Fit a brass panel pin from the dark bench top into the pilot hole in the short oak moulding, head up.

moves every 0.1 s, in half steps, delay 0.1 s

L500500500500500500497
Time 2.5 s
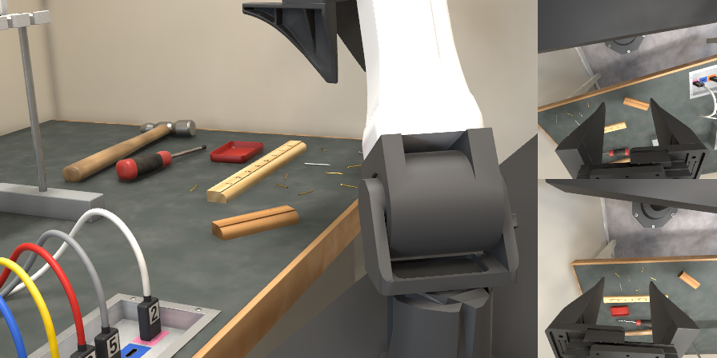C517 R545534504499600500447499415075 L520534449500600501446501416075

L498504506501496498500
L493510518501492496491
L487524536500482490500
L478538556501468483491
L473548571500458477500
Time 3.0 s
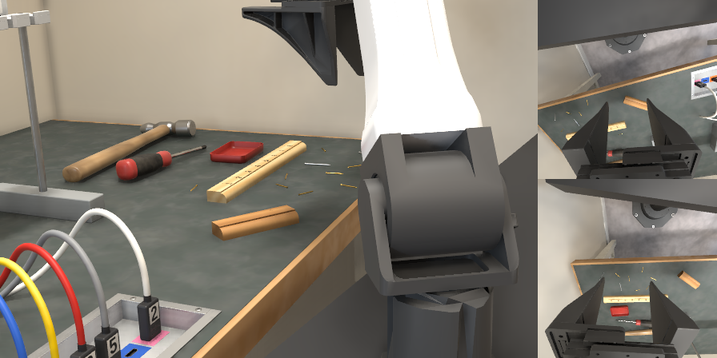C517 R545534504499600500447499415075 L519536452501600501449501414055

L473552581503450474491
L474554587503446471500
L476552584504444470491
L477552579504444470500
L479550573504444470491
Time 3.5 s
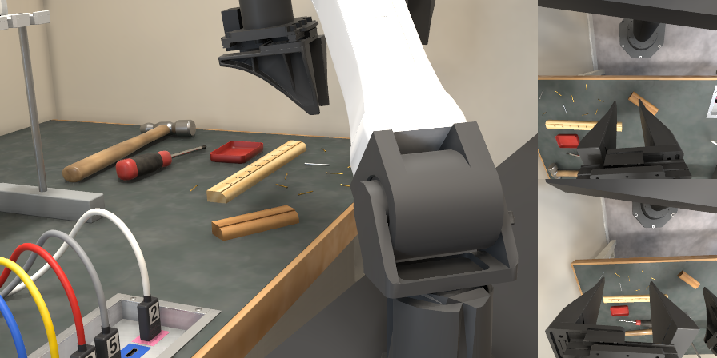C517 R545534504499600500447499415075 L512546465515599503475507403036

L481550572504444470500
L482548573505444468491
L483546571505444468500
L484544567505442468495
L485542563507442469500
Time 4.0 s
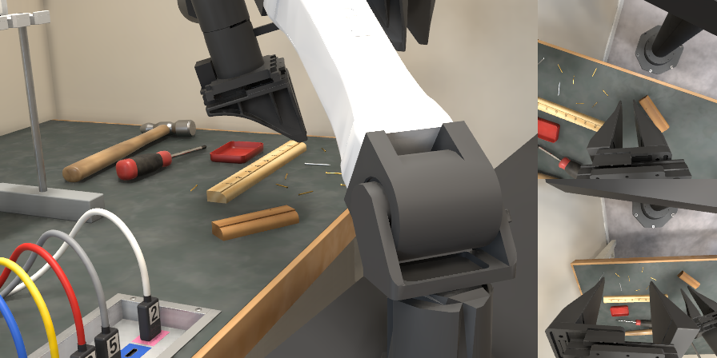C517 R545534504499600500447499415075 L507556476529595510508508401014

L485542557507442469500
L485540557507442469500
L482534557508442471500
L484528554510442472500
L484524549510442472500
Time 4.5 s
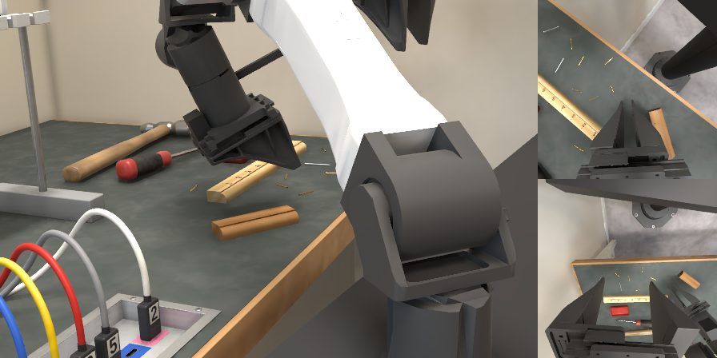C517 R545534504499600500447499415075 L505566482539590520541502409013

L488520544512450476500
L489518542514462483500
L490510538513474490500
hold
hold
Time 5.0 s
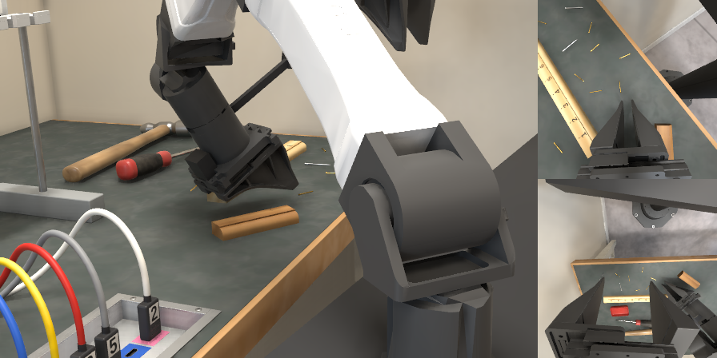C517 R545534504499600500447499415075 L503573486543585531561498421013

hold
hold
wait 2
L501492506
L510498513503498497500
L521504522504498495500
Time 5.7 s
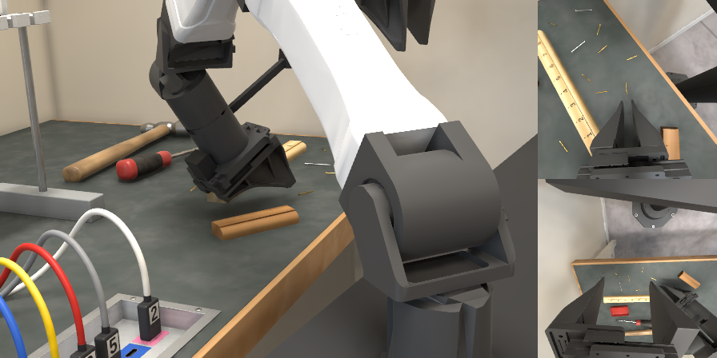C517 R545534504499600500447499415075 L503573488542584534563500422013

L524508527
L526514529
L521512525504496495500
L514510521504496495500
L509506515
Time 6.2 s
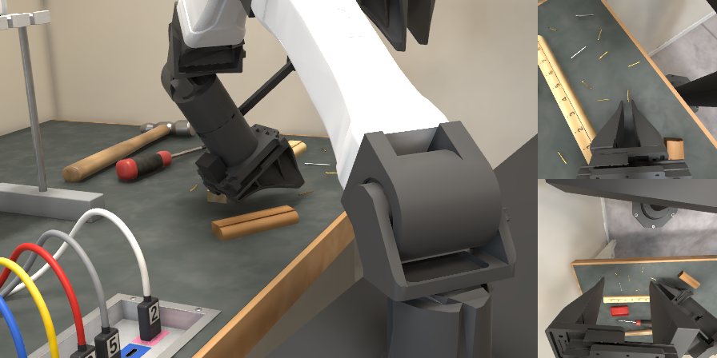C517 R545534504499600500447499415075 L507574491543583535563500422013

hold
hold
hold
hold
hold
hold
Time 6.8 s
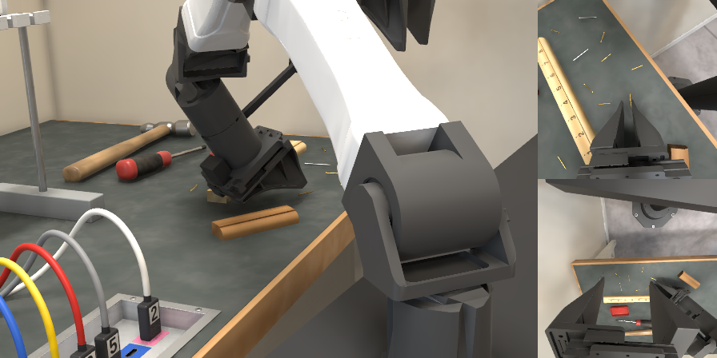C517 R545534504499600500447499415075 L507575492543582537564501423013

L506508499501502498500
L507514495501504498500
L508516493501506498500
L507516495
hold
hold
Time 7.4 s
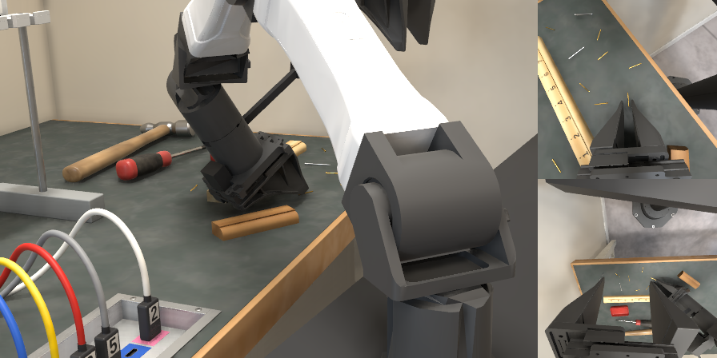C517 R545534504499600500447499415075 L508577491544582536563500423013

hold
hold
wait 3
L504506498501504498493
L503510497501504498486
hold
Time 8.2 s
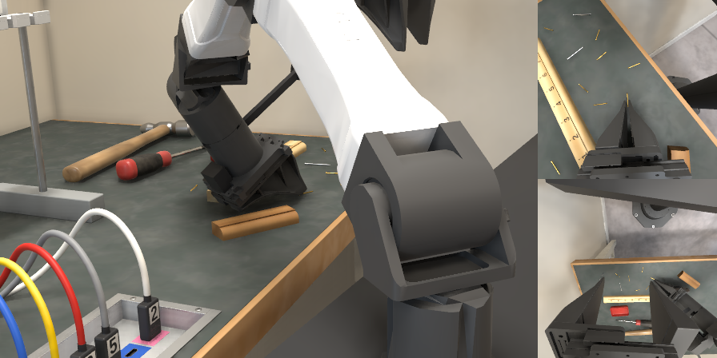C517 R545534504499600500447499415075 L508577491544582536563500422001

L501510498
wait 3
L497494495
L495480493500502503500
L495472491508512509500
L494468488517522514500
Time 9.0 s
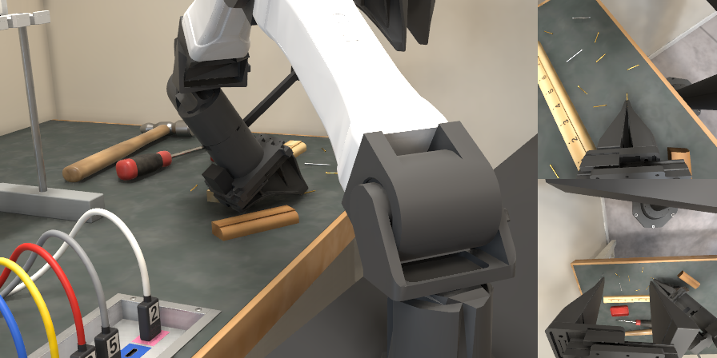C517 R545534504499600500447499415075 L508577491546581536562500422001

L493472487526532521500
L491478485531538525500
L490478487535542526500
L488478490539544529500
L488478490540546530500
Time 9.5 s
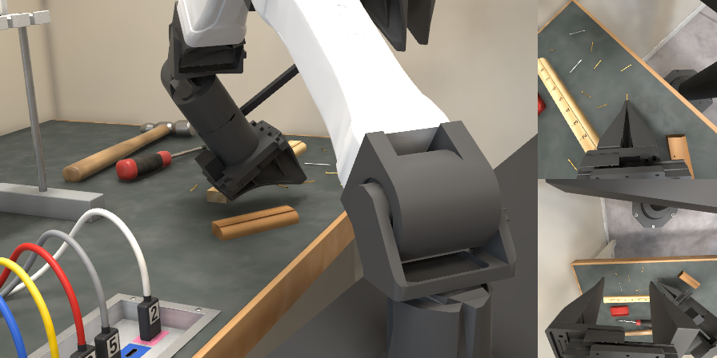C517 R545534504499600500447499415075 L507572489544581539549514414001

L489478488540546530500
L490478490540548530500
L492478488540548533500
L490478487540546533500
L489478486540546533500
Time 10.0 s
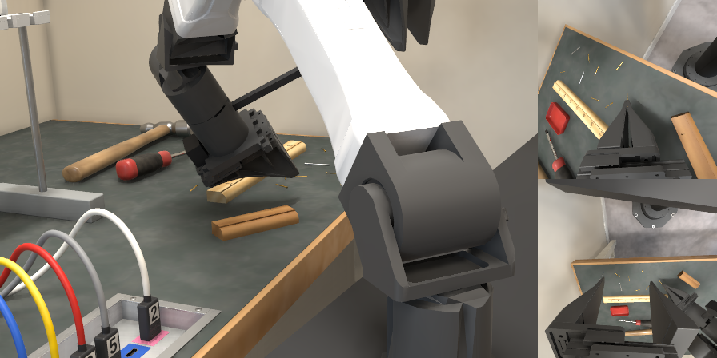C517 R545534504499600500447499415075 L505569487541579545524538411001

L486478486540546533500
L484478487540546533500
L487480487540546533500
L489482486539546534500
L491482485539544534500
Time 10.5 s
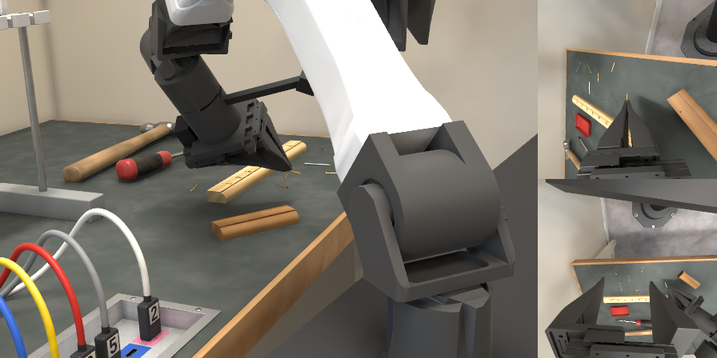C517 R545534504499600500447499415075 L502566483539577551494557418001

L491482482538544536500
L490482484539544537500
L489482486539544537500
L489484486539544537500
L487486484538542539500
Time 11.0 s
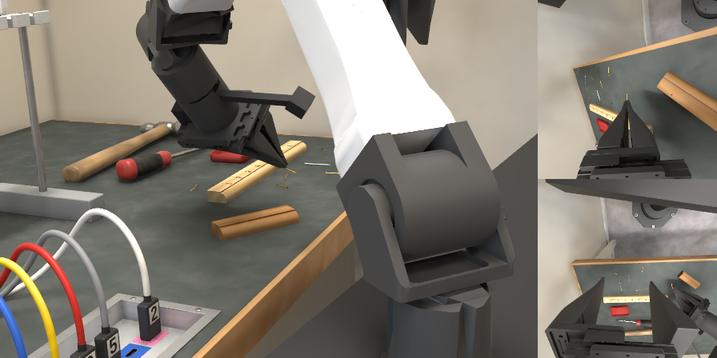C517 R545534504499600500447499415075 L501564479537574556465567435001

L487486484538542539500
L485488483539542541500
L487488484539542541500
L487490484539542541500
L489490486539540541500
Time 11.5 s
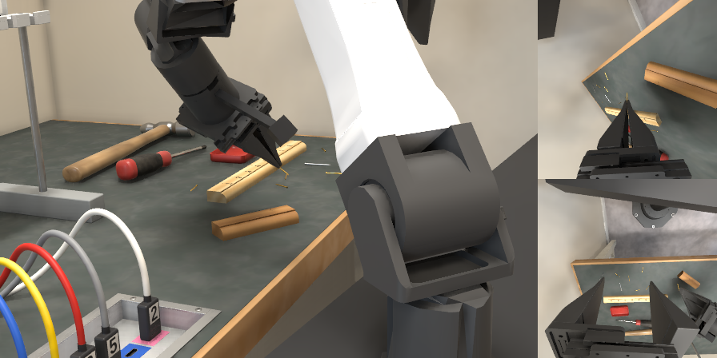C517 R545534504499600500447499415075 L500563475535571561439567458001

L489490488537540543500
L489490488539540544500
L489490491538540546500
L489492491538540546500
L491492492538538546500
